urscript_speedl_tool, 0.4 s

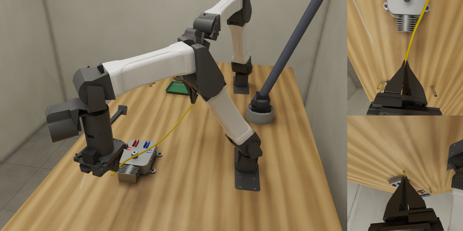R 63 486 928, -23 87 -43, 88 -1 -48, 3. L -149 493 588, -1 100 3, 93 2 -37, 3. Camera 605, -1 51 86, 100 1 0

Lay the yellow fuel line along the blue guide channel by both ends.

speedl(in_tool([0.009, -0.180, -0.007, -0.06, -0.07, -0.11]), a=5) # right
rq_move(255) # right
speedl(in_tool([0.019, 0.022, 0.013, 0.02, -0.01, -0.29]), a=5) # left
rq_move(255) # left
